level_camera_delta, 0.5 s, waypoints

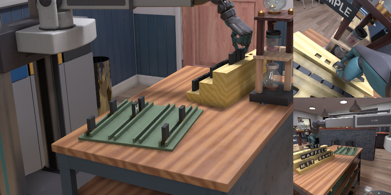R 361 481 1930, -5 99 13, 80 12 -59, 6, tips 15 30 122, 15 69 123, 7 33 80, -8 30 73, -18 31 64. Camera 664, -2 33 94, 100 5 0

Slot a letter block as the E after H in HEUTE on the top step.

R472466485500498500510t500493500i500503500m499503507r500501505l500500505
